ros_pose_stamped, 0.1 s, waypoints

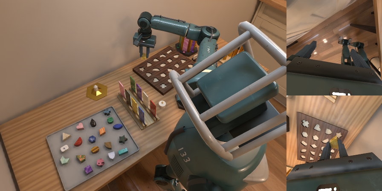R 289 -591 154, 1 1 -100, 99 -15 0, 23. L 311 362 232, 0 0 -100, 0 -100 0, 110. Base. Camera 208 295 922, 6 -62 -78, -99 -10 0
right_pose: {position: {x: 0.2886, y: -0.5911, z: 0.1544}, orientation: {x: -0.759, y: -0.651, z: -0.005, w: 0.001}}
right_gripper: {position: 0.0234}
left_pose: {position: {x: 0.3112, y: 0.3616, z: 0.2325}, orientation: {x: 1.000, y: 0.000, z: 0.000, w: 0.000}}
left_gripper: {position: 0.1100}
base: {forward: 0.0000, left: 0.0000, turn_left: 0.000}

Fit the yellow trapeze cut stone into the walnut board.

right_pose: {position: {x: 0.2655, y: -0.6478, z: 0.0958}, orientation: {x: -0.741, y: -0.671, z: -0.002, w: -0.002}}
right_gripper: {position: 0.0000}
left_pose: {position: {x: 0.3116, y: 0.3617, z: 0.2325}, orientation: {x: 1.000, y: 0.000, z: 0.000, w: 0.000}}
base: {forward: -0.0001, left: 0.0001, turn_left: 0.000}
